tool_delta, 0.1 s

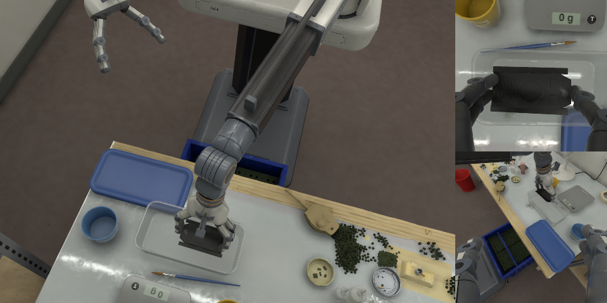R -168 682 615, 46 67 -59, -74 -8 -67, 126, tips 0 -75 146, 12 74 147, -12 74 147. L -1 932 275, -9 96 -28, -96 0 28, 96, tips 0 59 146, 12 -51 147, -12 -58 147. Camera 1039, 5 88 48, 100 -6 0

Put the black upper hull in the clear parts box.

R500500500500500500500 L501500521498500507485t500474500i500513500m500524500
